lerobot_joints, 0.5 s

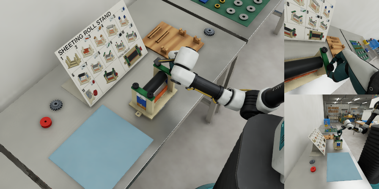R joints 12 10 100 -22 -94 59, 448 -376 149, 1 1 -100, 43 -90 -1, 10, tips 15 29 124, 16 65 125, 6 45 63, -10 43 56, -22 42 51. Torso joints 451. Base. Camera 299 501 1233, 18 -54 -82, -95 -31 0
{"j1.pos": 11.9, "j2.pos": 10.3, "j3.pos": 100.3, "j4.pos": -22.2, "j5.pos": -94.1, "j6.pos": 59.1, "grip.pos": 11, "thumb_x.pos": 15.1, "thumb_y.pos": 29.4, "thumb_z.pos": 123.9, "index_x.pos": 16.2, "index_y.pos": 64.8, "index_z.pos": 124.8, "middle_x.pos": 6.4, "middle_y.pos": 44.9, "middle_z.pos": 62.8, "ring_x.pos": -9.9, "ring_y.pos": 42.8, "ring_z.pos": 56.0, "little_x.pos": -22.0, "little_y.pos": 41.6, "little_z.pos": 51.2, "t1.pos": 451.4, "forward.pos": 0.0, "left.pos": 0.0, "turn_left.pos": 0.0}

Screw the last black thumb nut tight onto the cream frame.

{"j1.pos": 15.9, "j2.pos": 7.8, "j3.pos": 94.9, "j4.pos": -28.5, "j5.pos": -99.5, "j6.pos": 68.1, "grip.pos": 16, "thumb_x.pos": 15.2, "thumb_y.pos": 26.4, "thumb_z.pos": 123.9, "index_x.pos": 16.4, "index_y.pos": 68.2, "index_z.pos": 124.8, "middle_x.pos": 6.4, "middle_y.pos": 44.1, "middle_z.pos": 63.4, "ring_x.pos": -9.8, "ring_y.pos": 42.0, "ring_z.pos": 56.9, "little_x.pos": -21.4, "little_y.pos": 40.9, "little_z.pos": 51.4, "t1.pos": 451.4, "forward.pos": 0.2, "left.pos": 0.1, "turn_left.pos": 0.0}
